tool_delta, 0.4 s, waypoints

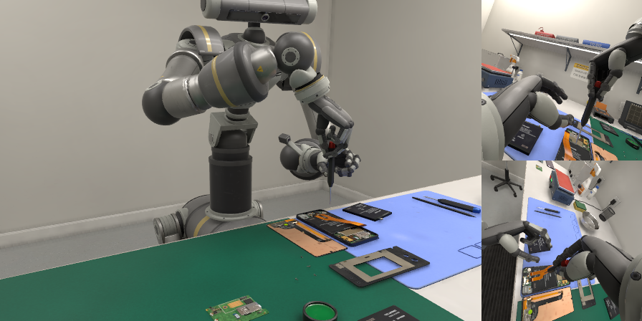R 172 152 721, -12 99 12, 98 13 -14, 0, tips 10 36 103, 20 46 107, 3 38 103, -9 36 47, -18 35 43. L 205 197 760, -6 23 -97, -87 46 16, 29, tips 12 -19 104, 20 -60 106, 5 -60 105, -8 -34 56, -18 -33 50. Camera 298, 0 23 97, 100 0 0

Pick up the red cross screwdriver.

R506511500501501510500t501517492i497485494m501495497r500499500l501499501 L508505506507514468499t500500500i500500500m500500500r499500500l500500500
